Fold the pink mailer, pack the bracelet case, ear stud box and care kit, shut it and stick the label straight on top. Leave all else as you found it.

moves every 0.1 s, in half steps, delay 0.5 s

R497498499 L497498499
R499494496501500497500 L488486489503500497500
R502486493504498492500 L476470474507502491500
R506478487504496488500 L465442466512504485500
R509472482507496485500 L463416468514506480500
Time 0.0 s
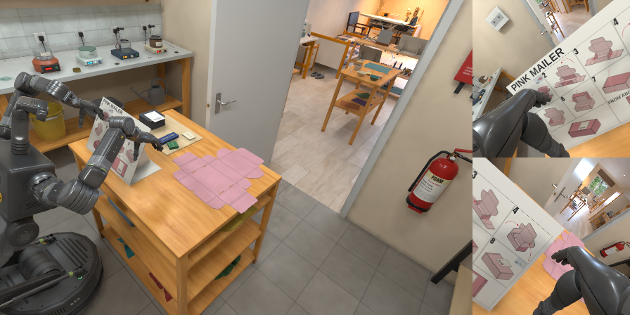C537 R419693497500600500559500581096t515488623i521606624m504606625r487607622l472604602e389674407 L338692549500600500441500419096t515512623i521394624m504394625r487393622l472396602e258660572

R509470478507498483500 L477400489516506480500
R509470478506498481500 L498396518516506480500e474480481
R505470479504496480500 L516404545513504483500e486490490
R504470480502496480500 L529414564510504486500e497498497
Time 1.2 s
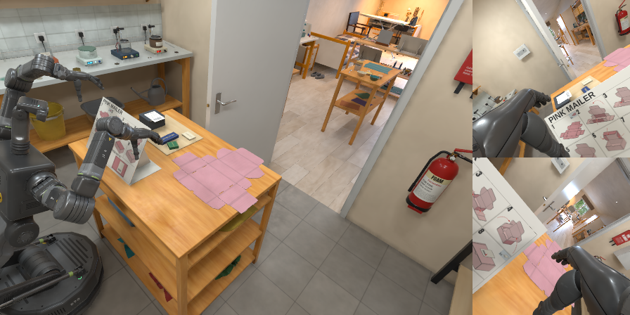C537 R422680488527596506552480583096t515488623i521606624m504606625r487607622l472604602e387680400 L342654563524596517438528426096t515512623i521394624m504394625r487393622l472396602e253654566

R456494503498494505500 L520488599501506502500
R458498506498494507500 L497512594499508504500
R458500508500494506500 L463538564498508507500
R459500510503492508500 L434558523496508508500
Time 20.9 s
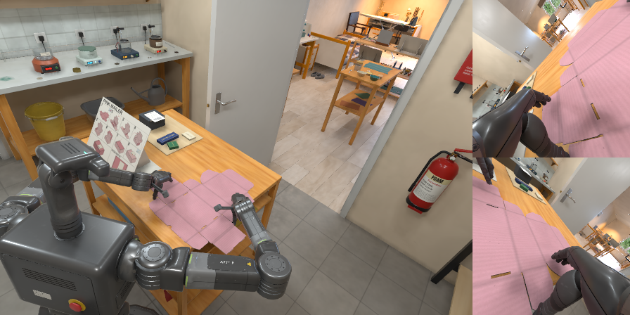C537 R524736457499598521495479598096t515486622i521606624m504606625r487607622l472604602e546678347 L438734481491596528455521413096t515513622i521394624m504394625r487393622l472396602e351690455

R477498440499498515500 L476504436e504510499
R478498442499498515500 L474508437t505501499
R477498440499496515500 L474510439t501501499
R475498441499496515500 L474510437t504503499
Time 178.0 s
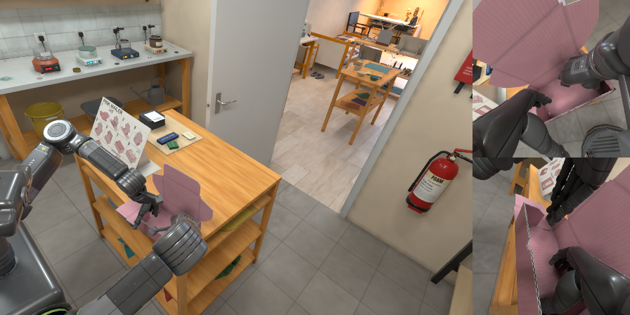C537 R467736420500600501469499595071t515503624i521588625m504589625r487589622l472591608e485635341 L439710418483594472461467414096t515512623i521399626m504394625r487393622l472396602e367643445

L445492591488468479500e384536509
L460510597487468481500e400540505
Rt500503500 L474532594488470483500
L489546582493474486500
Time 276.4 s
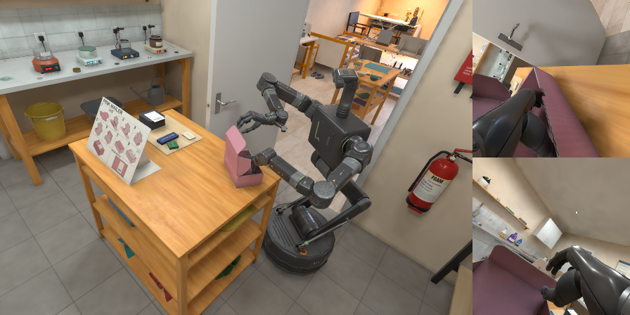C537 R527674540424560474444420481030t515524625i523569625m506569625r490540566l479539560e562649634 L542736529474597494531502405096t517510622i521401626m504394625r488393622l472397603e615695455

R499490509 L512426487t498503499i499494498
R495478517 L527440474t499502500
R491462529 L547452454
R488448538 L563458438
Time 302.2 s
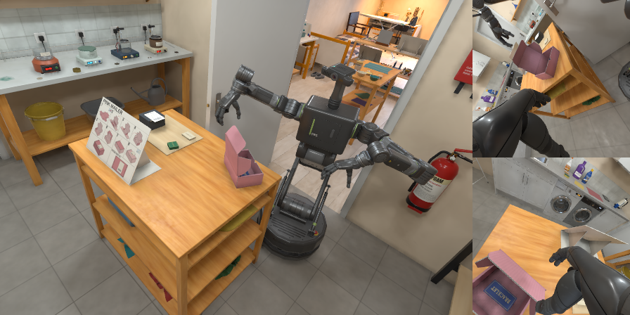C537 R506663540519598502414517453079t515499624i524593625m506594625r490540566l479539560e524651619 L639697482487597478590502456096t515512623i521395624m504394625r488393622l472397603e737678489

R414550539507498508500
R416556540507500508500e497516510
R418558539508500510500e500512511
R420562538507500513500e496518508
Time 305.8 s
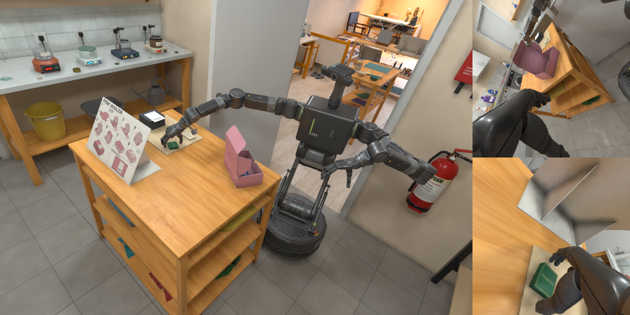C537 R434733575489597523410500456079t515499624i524593625m506594625r490540566l479539560e521674624 L639697482487597478590502456096t515512623i521395624m504394625r488393622l472397603e737678489

Rt500505500i500494500m500495500
Rt500505500i500494500m500495500
Rt500505500i500494500m500495500
Rt500505500i500494500m500495500
Rt500505500i500495500m500495500
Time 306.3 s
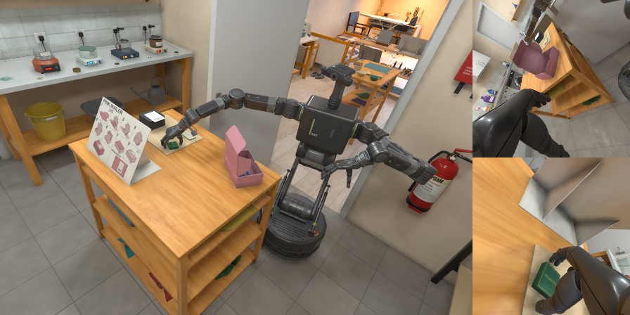C537 R433734575489597523410500456074t515502624i523590625m506591625r490540566l479539560e521674624 L639697482487597478590502456096t515512623i521395624m504394625r488393622l472397603e737678489

Rt500505500i500495500m500495500
Rt500504500i500495500m500495500
Rt500499500i500499500m500495500
Rt500499500i500501500m500495500
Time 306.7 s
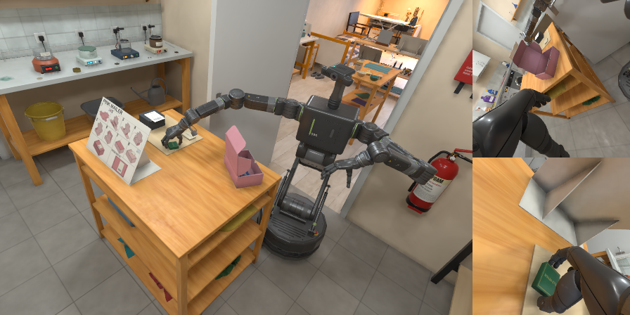C537 R433734575489597523410500456061t515508624i523583625m506585625r490540566l479539560e521674624 L639697482487597478590502456096t515512623i521395624m504394625r488393622l472397603e737678489

Rt500506500i500498500m500498499
Rt501516499i500494500m500496499r500500498l500500498
Rt502524497i499490499m500493498r500500497
Ri499489498m500490497l501500497
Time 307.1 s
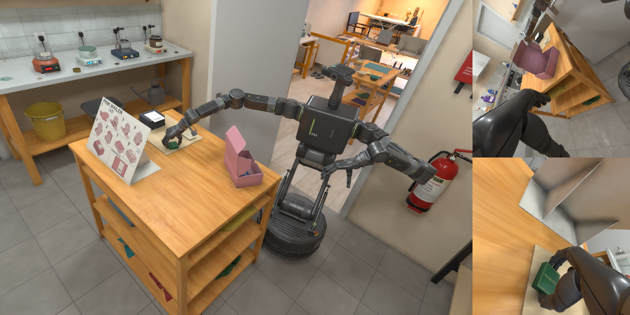C537 R433734575489597523410500456053t515511624i524579625m506579626r490540566l479539560e521674624 L639697482487597478590502456096t515512623i521395624m504394625r488393622l472397603e737678489

Rt501522496i499487498m500487497r500500497
Ri499487498r500500497l501501498
Rr500500497l500500498
Rr500500497l500500498
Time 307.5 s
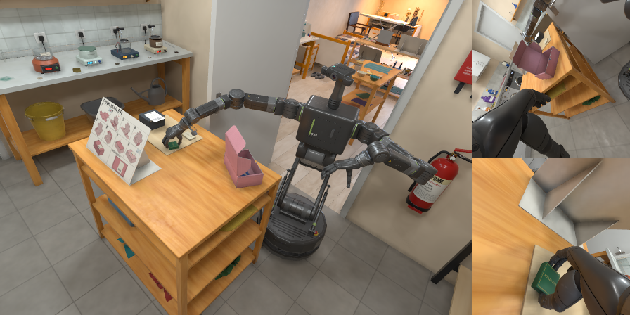C537 R433734575489597523410500456051t515513625i524579625m506579625r490540565l479539559e521674624 L639697482487597478590502456096t515512623i521395624m504394625r488393622l472397603e737678489

R504494501
R503476501m499489497r500501497l500501498
R504456501e503486508
R509438495e503478508
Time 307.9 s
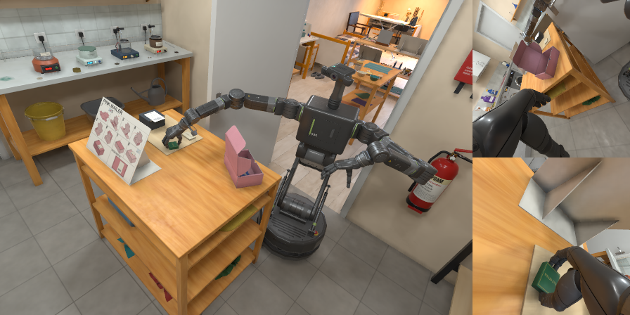C537 R433734575489597523410500456049t515514624i523578625m507578625r490540561l479540555e521674624 L639697482487597478590502456096t515512623i521395624m504394625r488393622l472397603e737678489

R516430486r499501499l500501498
R525418474499502498500
R534408465
R542402458499502498500r500501499
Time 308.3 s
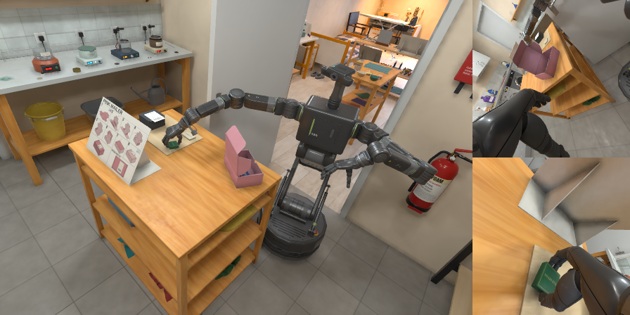C537 R434730575489597523410500456049t515514624i523578625m506578625r491541558l479541553e521673624 L639697482487597478590502456096t515512623i521395624m504394625r488393622l472397603e737678489

R548400456499500498500
R552402456
R557406457501500496500
R561408455e502462476
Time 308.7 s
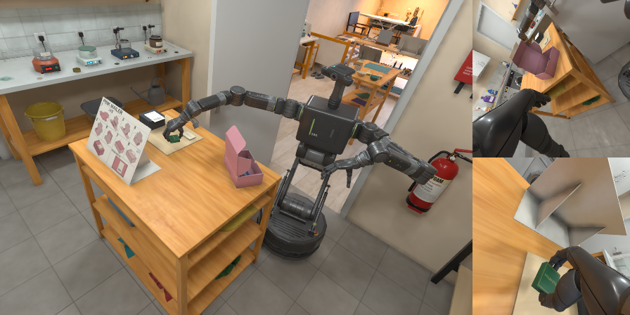C537 R438716570490597523410501457049t515514624i523578625m506578625r490542557l478542551e521669625 L639697482487597478590502456096t515512623i521395624m504394625r488393622l472397603e737678489

R565412456e502460476
R569416455e505462479
R573420455499500498500
R577424454501498497500
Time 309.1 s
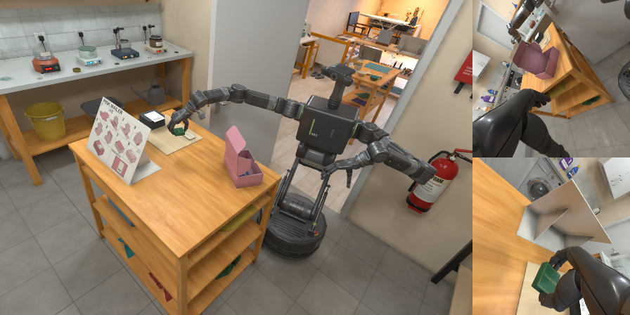C537 R447698562491597522410502457049t515514624i523578625m506578625r490542556l478542551e521664623 L639697482487597478590502456096t515512623i521395624m504394625r488393622l472397603e737678489

R579426453
R583432454501498497500
R590438454
R592442455501498497500e512466473
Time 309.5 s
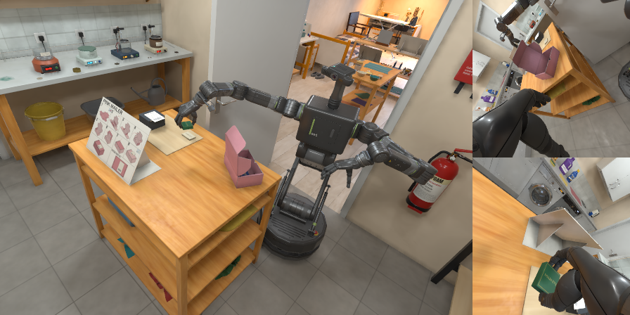C537 R460682553492597522410503457049t515514624i523578625m506578625r490542556l478542551e522657619 L639697482487597478590502456096t515512623i521395624m504394625r488393622l472397603e737678489

R594448454e515460469
R597454456502496499500
R601460456
R603464455500496500500
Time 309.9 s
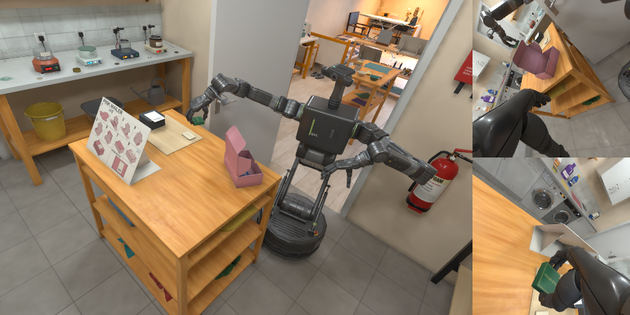C537 R475669544493597523410504456049t515514624i523578625m506578625r490542556l478542551e524651613 L639697482487597478590502456096t515512623i521395624m504394625r488393622l472397603e737678489

R604472457
R608480458e522462465
R608488458502496499500e532446472
R609496460t500523496r500501500e541434477
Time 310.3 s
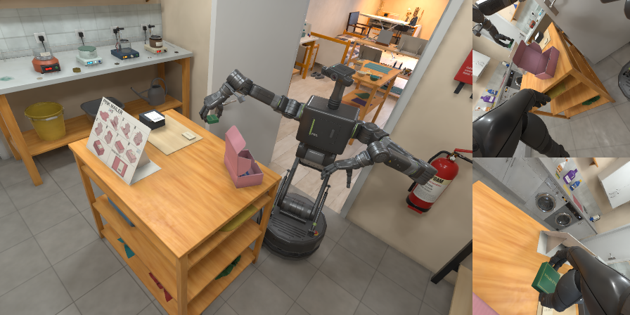C537 R494660535493597523411505454049t515514624i523578625m506578625r490542556l478542551e526644607 L639697482487597478590502456096t515512623i521395624m504394625r488393622l472397603e737678489

R608506462e539444473
R608516464500500500500e533460467
R605528467e531470462
R598544472501500502500e532472463
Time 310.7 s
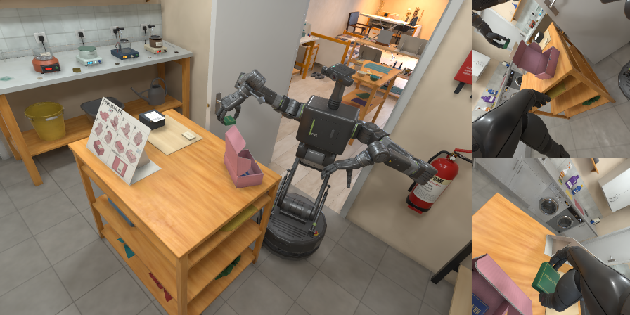C537 R514656527492597523412504452049t515514624i523578625m506578625r490542556l478542551e531637601 L639697482487597478590502456096t515512623i521395624m504394625r488393622l472397603e737677489

R589558475e527482461
R574574482501502502500e516498461
R560590490501506502500e505512460
R535602498499508503500e495522468
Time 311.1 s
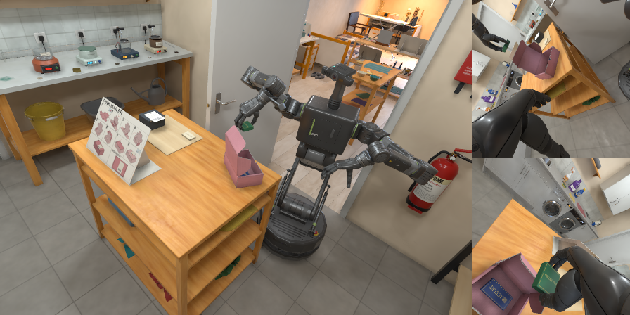C537 R535660520491597524413504452049t514514624i523577625m506578625r490543556l478542551e538628595 L639697482487597478590502456096t515512623i521395624m504394625r488393622l472397603e737678489

R513606506498510501500e486530477
R488606515498510501500e479536488
R473600520498510501500
R459594523498512501500
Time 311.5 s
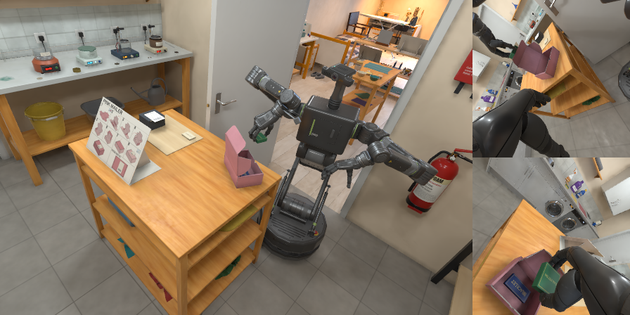C537 R550674516490596525412503453049t514514624i523577625m506578625r490543556l478542551e542626587 L639697482487597478590502456096t515512623i521395624m504394625r488393622l472397603e737678489

R452586525498512501500e465554508
R451574523498510501500
R459560521499508503500
R475534513
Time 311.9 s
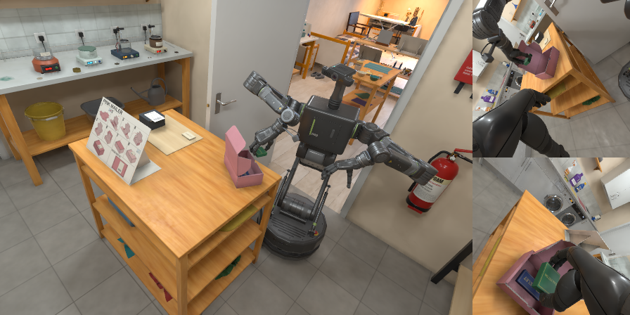C537 R550694518490597524409501459049t514514624i523577625m506578625r490543556l478542551e538633584 L639697482487597478590502456096t515512623i521395624m504394625r488393622l472397603e737678489

R489512506t503523496m500489498
R498498501500500500500
hold
hold
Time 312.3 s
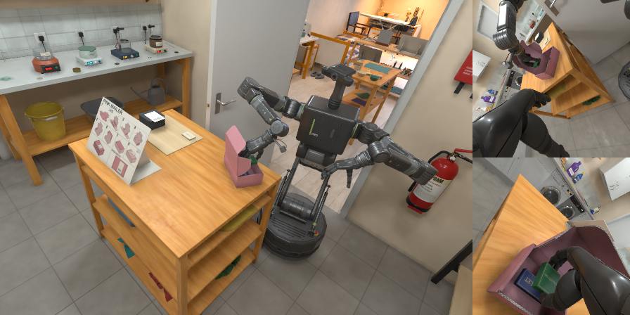C537 R541710522491597524406500466049t514514624i523577625m506578625r490543556l478542551e532642586 L639697482487597478590502456096t515512623i521395624m504394625r488393622l472397603e737677489

hold
hold
R501498504 L499498503
hold
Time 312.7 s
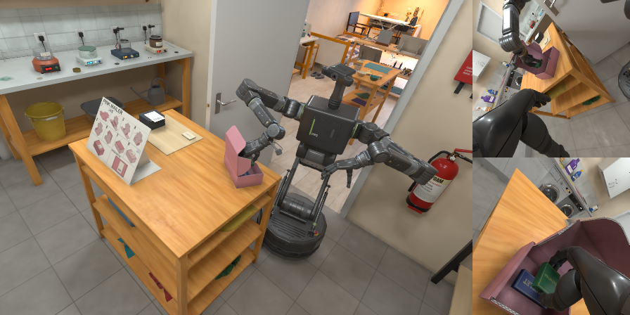C537 R539711522491597524406500466049t515514624i523577625m506578626r490543556l478542551e531643587 L639697482487597478590502456096t515512623i521395624m504394625r488393622l472397603e737677489

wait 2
R505518502
R510540503
R510556505
R506558504
R501554504e497520486
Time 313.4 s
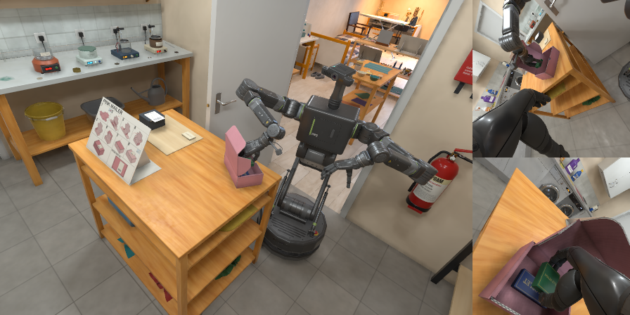C537 R539712522491597524406500466049t515514624i523577625m506578626r490543556l478542551e531643587 L639697482487597478590502456096t515512623i521395624m504394625r488393622l472397603e737677489

R501548502e499518485
R500536500e500514487
R501526502
R501514502
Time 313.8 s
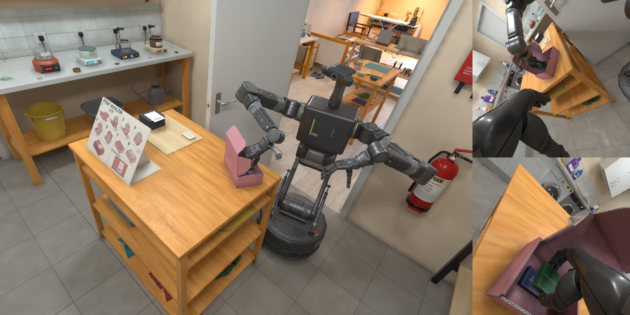C537 R540721523491597525406500466049t515514624i523577625m506578626r490543556l478542551e531647584 L639697482487597478590502456096t515512623i521395624m504394625r488393622l472397603e737677489

R501504502
hold
hold
Rt500512499i500494500m500495499
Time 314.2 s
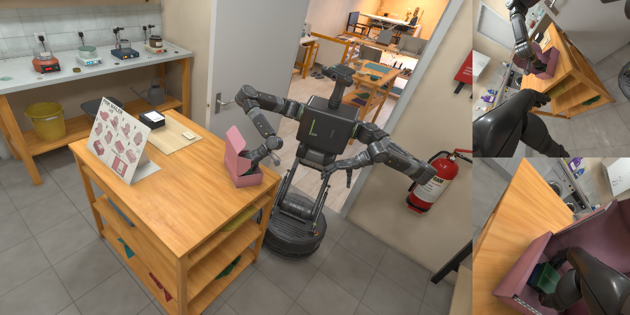C537 R540729523491597524406500466049t515514624i523577625m506578626r490543556l478542551e531650582 L639697482487597478590502456096t515512623i521395624m504394625r488393622l472397603e737677489

Rt500499500i500499500m500499500
Ri500501500m500501500
Rt500499500i500502500m500502500
Rt500499500i500502500m500502500
Rt500498500i500503500m500503500
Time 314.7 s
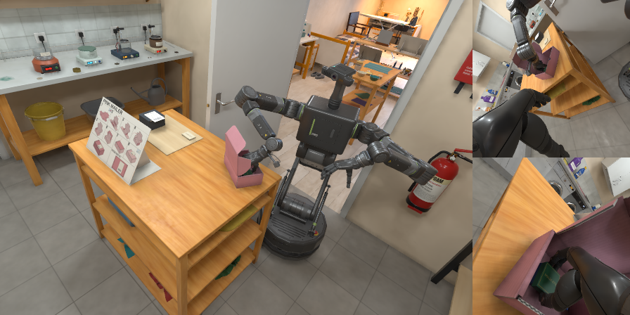C537 R540730523491597524406500466049t515513625i524578625m506578626r490543556l478542551e531651581 L639697482487597478590502456096t515512623i521395624m504394625r488393622l472397603e737677489

Rt500493500i500508500m500509500r500498503l500500502
Rt500495500r500499503l500499503
Rr500498506l501497504
Rr500500504l501498505
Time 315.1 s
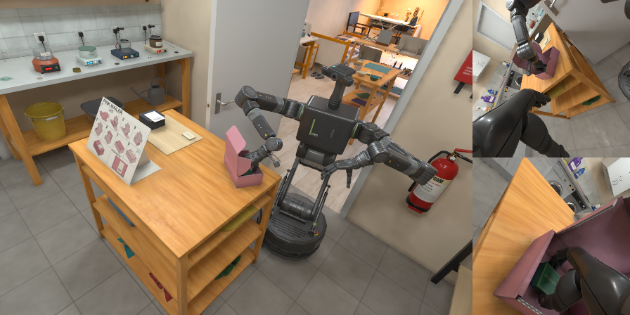C537 R540730523491597524406500466055t515511625i524580626m506580626r490543556l478542551e530651581 L639697482487597478590502456096t515512623i521395624m504394625r488393622l472397603e737677489

Rr500500504l500500503
Rr500500502l500500503
Rr500500502
Rr500500502
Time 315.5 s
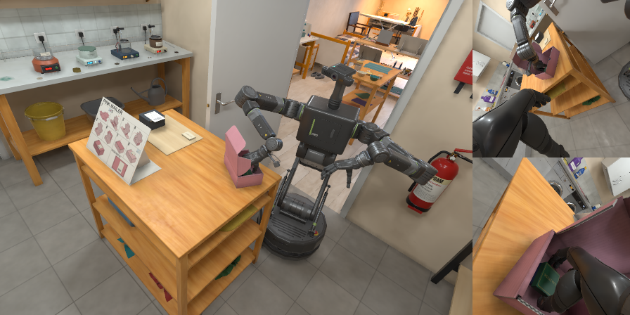C537 R540730523491597524406500466068t515505625i524587626m506588626r490542560l478540554e531651581 L639697482487597478590502456096t515512623i521395624m504394625r488393622l472397603e737677489

Rr500500502l500500501
R501494502r500499501
R501476502r500499501
R501456502
R501436502
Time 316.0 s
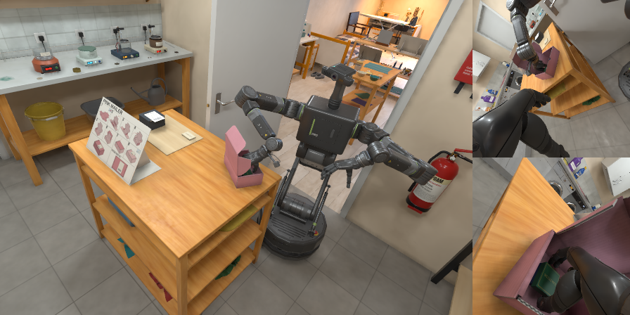C537 R540730523491597524406500466068t515505625i524588626m506589626r490541565l478539559e530651581 L639697482487597478590502456096t515512623i521395624m504394625r488393622l472397603e737677489

R501428502
R501430502e508466516
R501440502
R501462502
L501498502
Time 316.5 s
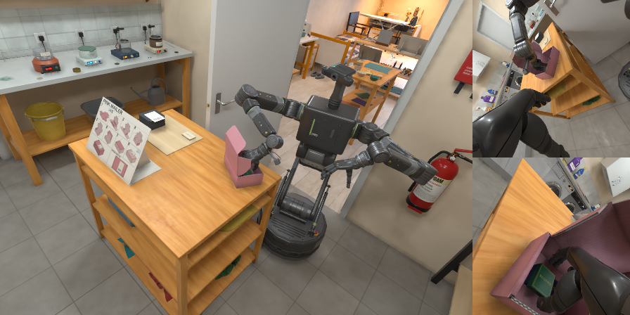C537 R540723523491597524406500466068t515505625i524588626m506589626r490540566l478539559e531648583 L639697482487597478590502456096t515512623i521395624m504394625r488393622l472397603e737677489

R501496502
hold
hold
R518488510
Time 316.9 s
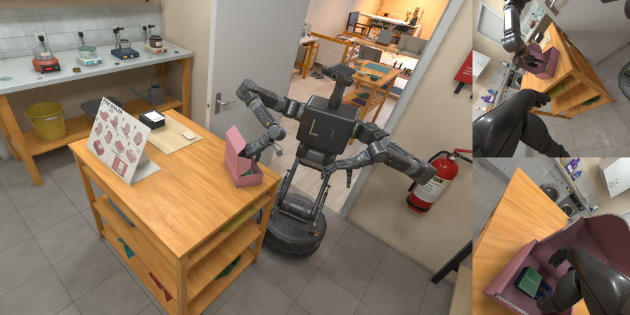C537 R540712523491597524406500466068t515505625i524588626m506589626r490540566l478539559e532643586 L639697482487597478590502456096t515512623i521395624m504394625r488393622l472397603e737677489

R536476519
R559462530
R572454536
R580450542e521462499
R578450543e532448500
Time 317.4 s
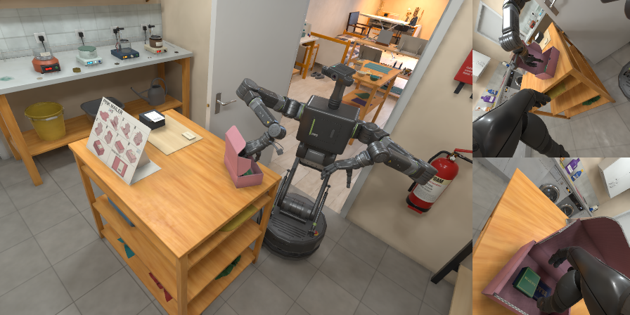C537 R541711523491597524406500466068t515505625i524588626m506589626r490540566l478539559e532642587 L639697482487597478590502456096t515512623i521395624m504394625r488393622l472397603e737677489

R568458536e538442499
R554466528e532454500
R531480517e519474500
hold
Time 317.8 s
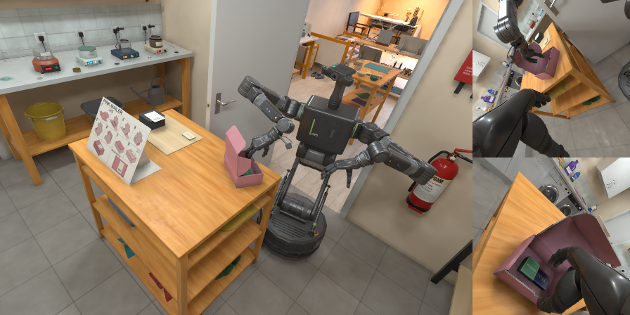C537 R554703529491597524406500466068t515505625i524588626m506589626r490540566l478539559e534637587 L639697482487597478590502456096t515512623i521395624m504394625r488393622l472397603e737677489

hold
hold
hold
hold
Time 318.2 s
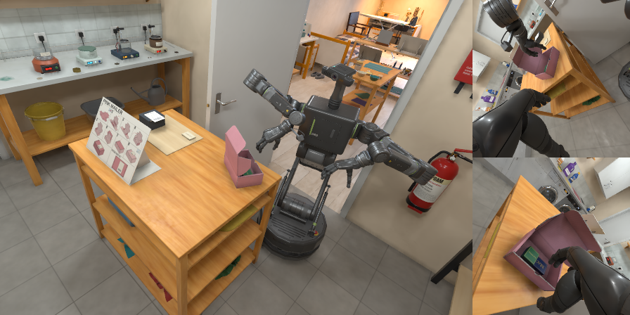C537 R565697535491597524406499466068t515505625i524588626m506589626r490540566l478539559e540628587 L639697482487597478590502456096t515512623i521395624m504394625r488393622l472397603e737678489

B501501494
B502503484
B503505471
B505506460
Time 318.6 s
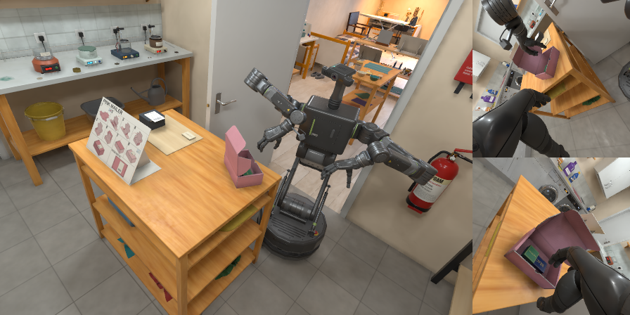C537 R565697535491597524406500466068t515505625i524588626m506589626r490540566l478539559e540628587 L639697482487597478590502456096t515512623i521395624m504394625r488393622l472397603e737678489

B506508450
B507509441
B508510433
B509511428
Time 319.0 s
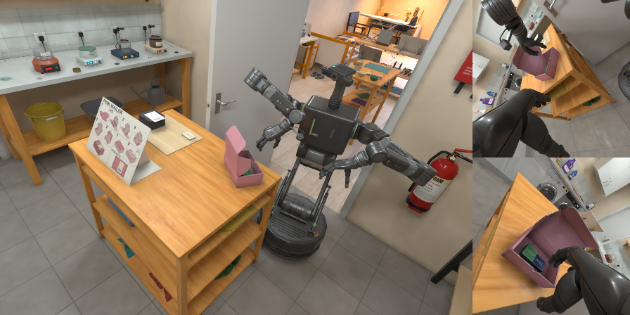C537 R563697538492597525404500471068t515505625i524588626m506589626r490540566l478539559e541628591 L635697482486597478588502452096t515512623i521395624m504394625r488393622l472397603e733678484

B510512423
B510512421
B511512419
B510512422
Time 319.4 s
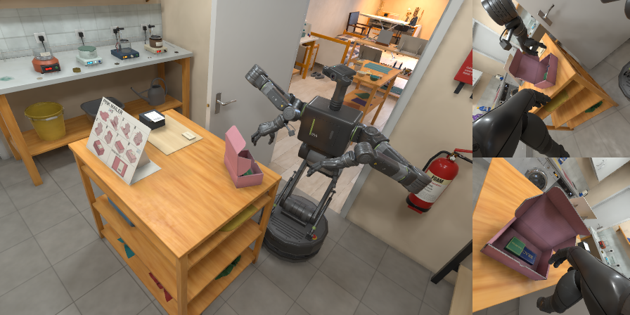C537 R556697550497597526401500487068t515505625i524588626m506589626r490540566l478539559e543628606 L618697483483597481579502438096t515512623i521395624m504394625r488393622l472397603e715678469

B509512425
B509511431
B508510437
B507508446
